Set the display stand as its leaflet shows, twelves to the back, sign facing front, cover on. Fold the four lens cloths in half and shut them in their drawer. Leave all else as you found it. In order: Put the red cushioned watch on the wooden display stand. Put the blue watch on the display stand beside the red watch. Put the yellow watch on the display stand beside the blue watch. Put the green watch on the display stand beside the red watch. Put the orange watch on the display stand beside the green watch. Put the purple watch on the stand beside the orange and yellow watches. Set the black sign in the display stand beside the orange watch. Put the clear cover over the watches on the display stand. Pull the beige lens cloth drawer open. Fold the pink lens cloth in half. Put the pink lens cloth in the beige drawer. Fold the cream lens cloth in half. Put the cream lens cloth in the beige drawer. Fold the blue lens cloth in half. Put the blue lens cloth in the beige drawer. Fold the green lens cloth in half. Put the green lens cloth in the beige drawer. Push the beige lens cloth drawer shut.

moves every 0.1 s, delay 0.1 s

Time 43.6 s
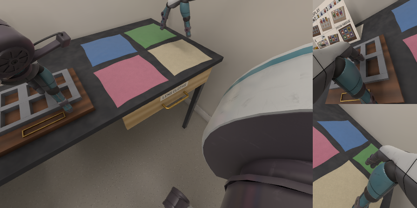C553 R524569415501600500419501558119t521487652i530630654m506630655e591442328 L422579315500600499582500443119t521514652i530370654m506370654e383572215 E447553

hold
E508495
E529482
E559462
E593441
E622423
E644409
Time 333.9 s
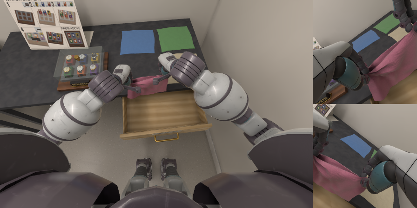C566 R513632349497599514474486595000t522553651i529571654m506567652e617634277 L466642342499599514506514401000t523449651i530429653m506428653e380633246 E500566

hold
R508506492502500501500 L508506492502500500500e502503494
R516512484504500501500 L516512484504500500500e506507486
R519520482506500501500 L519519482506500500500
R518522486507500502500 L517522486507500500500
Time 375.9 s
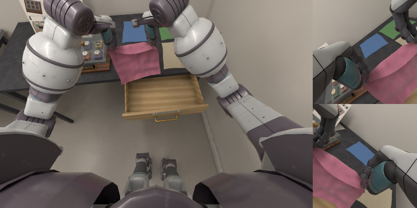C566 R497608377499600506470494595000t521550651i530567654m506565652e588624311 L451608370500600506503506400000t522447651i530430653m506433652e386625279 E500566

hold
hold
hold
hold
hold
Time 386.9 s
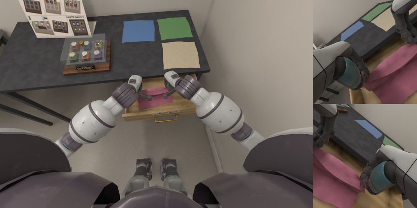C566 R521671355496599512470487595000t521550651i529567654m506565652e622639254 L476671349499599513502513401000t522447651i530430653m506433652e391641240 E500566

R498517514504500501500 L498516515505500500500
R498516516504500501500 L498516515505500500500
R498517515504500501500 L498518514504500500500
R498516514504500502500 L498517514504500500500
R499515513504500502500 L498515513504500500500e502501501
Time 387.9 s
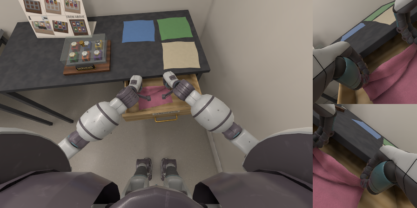C566 R519684367493597523471476593000t521551651i529567654m506565652e617642254 L473685361499597524502524403000t522447651i530430653m506433652e393643239 E500566

hold
hold
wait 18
R500500501502500500500 L500499501501500500500
R500500502503500501500 L500497501503500500500
R500500503505500502500 L499495502506500500500
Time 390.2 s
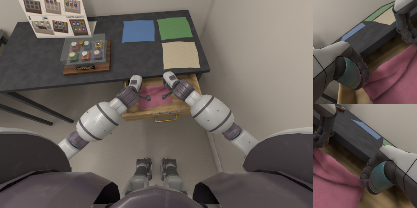C566 R519684368493597524471475592000t521551651i530567654m506565652e617642253 L473684361499597525502525403000t522447651i530430653m506433652e393643239 E500566

R500499504508500502500 L499494503508500499500
R500500503509501502500 L499494503508499499500
R500501503508500502500 L499495503508499500500
R500505503507500502500 L499500503508500500500
R500509504506500502500 L499507502507500500500
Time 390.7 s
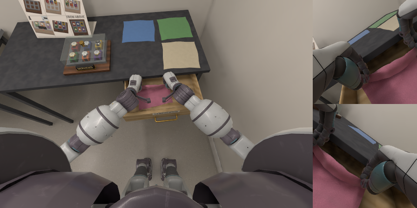C566 R519684370489593535472463589000t521551651i530567654m506565652e615644247 L473681364499593536503536407000t522447650i530430653m506433652e395644235 E500566

R499513502505500502500 L499511502506500500500
R500516502504500501500e492506489 L500511502505500500500e504503492
R500516503503500501500e493504493 L500510502504500500500e503502494
R500508503503500501500 L501507502503500500500
hold
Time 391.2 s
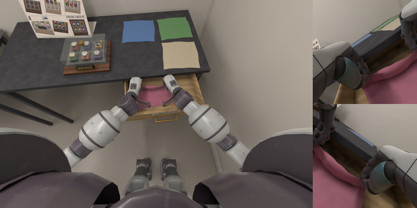C566 R519689371486589544473454585000t521551651i530567654m506565652e611647240 L473685365499589545503545411000t522447650i530430653m506433652e397645230 E500566

R500504501 L500502500501500500500
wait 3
L500501500
hold
hold
R500500501498500500500 L500499499499500500500
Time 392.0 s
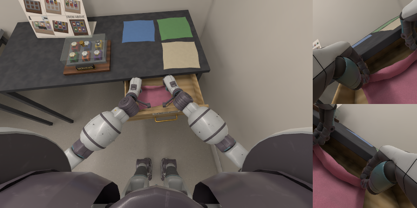C566 R519690372486588546474452584000t521551651i530567653m506565652e610648239 L473686365499588547502547412000t522447650i530430653m506433652e397646229 E500566

R500499500497500499500 L500498498497500500500
R501496499494500498500 L499495496494500500500
R502493498492500498500 L499493494492500500500
R503490496490500498500 L499492491490500500500
R503490495490499497500 L500493489489500500500
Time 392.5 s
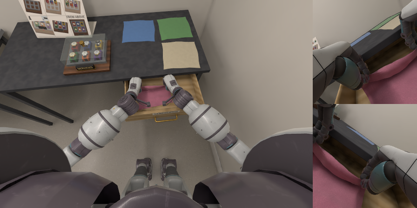C566 R519689371488591540473458587000t521551651i530567654m506565652e613646243 L473684363499591541503541409000t522447650i530430653m506433652e395644231 E500566

R503491494489499497500 L500494489489501500500
R503495493489500497500 L501496489489501500500
R502498493489500497500 L501499489489500500500
R502501492490499497500 L501503488490500501500i499509497
R501502492490499497500 L501504488490501501500
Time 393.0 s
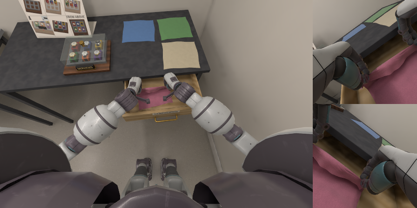C566 R521686367493597523471476593000t521551651i530567654m506565652e618642252 L473683356500597523502523403000t522447650i530430653m506433652e392642236 E500566

R501503492490499497500 L501504487490501500500e495497509
R501502493490499497500 L501504488491501500500
R502503493491499498500e504494514 L501504489491501500500
R502501496494500498500 L501502493494500500500
R502501497496500499500 L500501496496500500500
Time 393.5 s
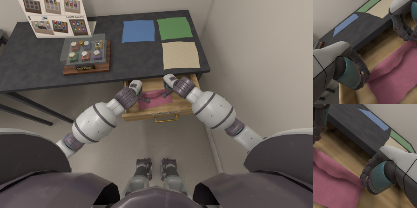C566 R522687361498600507468493595000t521551651i530567654m506565652e620639259 L474685349500600507501507400000t522447650i529430654m506433652e391641239 E500566

hold
hold
L499500500
hold
hold
hold
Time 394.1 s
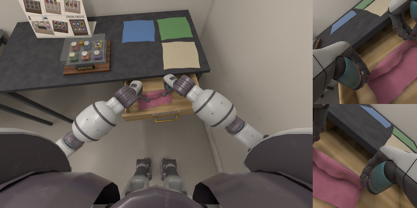C566 R522688360499600503468496595000t521551651i530568654m506565652e620639260 L474685348500600503501503400000t522447650i529430654m506433652e391641240 E500566

R501500498 L500500498
R502500495 L500501495
R503500489499500499500 L501501490499500500500
R504499485 L501501485
R504499482 L502501483499500500500
R504500481499500500500 L502501483499500500500
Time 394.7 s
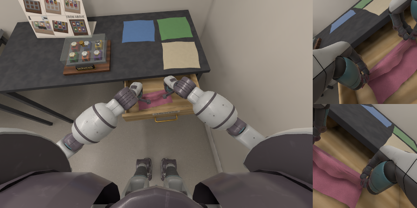C566 R523687356499600502468498595000t521551651i530568654m506565652e621638258 L475685344500600502501502400000t522447650i529430654m506433652e390641237 E500566

R505500481498500499500 L502501484498500501500
R504500483 L501502485
R503504487 L501505489
R502506492 L501508493
R502508497 L500509497
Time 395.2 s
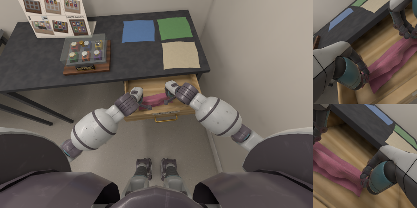C566 R524688347500600501468499595000t521551651i530568654m506565652e624638252 L476686336500600500501500400000t522447650i529430654m506433652e390641232 E500566

R501509501 L500510500
R500510504 L500511502e500500501
R499509507 L500511503
R498509508 L499511504
R498508508 L500510505
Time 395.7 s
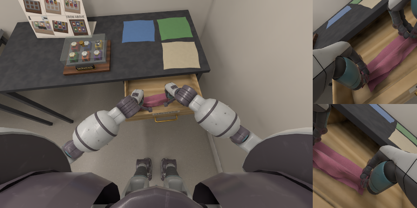C566 R524692348500600500468500595000t521551651i530568654m506565652e623638251 L477691336500600500501500400000t522447650i529430654m506433652e391642232 E500566

R498509508 L500510505
R499508508 L500510504
R499506506 L500508503
R499504504 L500504502
R499502502
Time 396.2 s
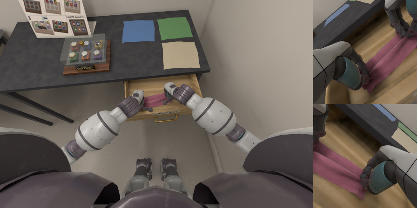C566 R523696351500600500468500595000t521551651i530568654m506565652e621640253 L477696338500600500501500400000t522447650i529430654m506433652e392643232 E500566

hold
hold
R500502500 L500503500
R500504500 L500505500
R500506500 L500506500
